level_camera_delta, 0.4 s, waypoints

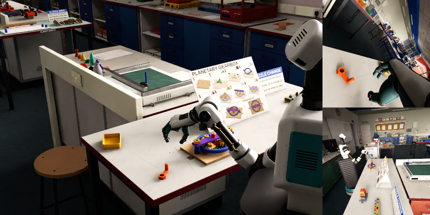R 34 745 1448, -19 94 27, -97 -22 9, 43, tips 15 18 124, 24 75 125, 6 76 125, -10 40 66, -22 39 60. Base. Camera 885, -1 38 92, 100 3 0

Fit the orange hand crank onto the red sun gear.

R444589430472471473499t500500500m500500500r500500499l500500500 B500500500
